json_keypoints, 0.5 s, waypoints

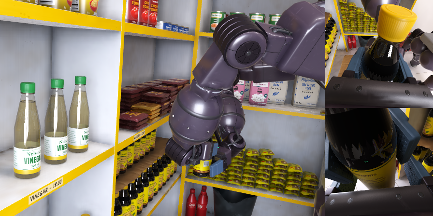R 632 221 640, 46 86 -24, 88 -47 1, 94. L 626 204 697, -22 -96 -16, -97 22 0, 54. Camera 443 1261 1012, 30 -94 -18, -95 -32 8
{"right": {"points": [577.7, 117.7, 668.5, 582.1, 247.2, 639.4, 682.9, 193.9, 640.6]}, "left": {"points": [652.2, 319.7, 716.3, 589.7, 212.5, 696.9, 661.9, 196.0, 696.8]}}

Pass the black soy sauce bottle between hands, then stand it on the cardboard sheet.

{"right": {"points": [577.7, 117.6, 668.5, 609.2, 232.8, 639.8, 655.8, 208.2, 640.3]}, "left": {"points": [652.0, 319.2, 717.9, 594.2, 210.9, 698.5, 656.9, 196.6, 698.5]}}
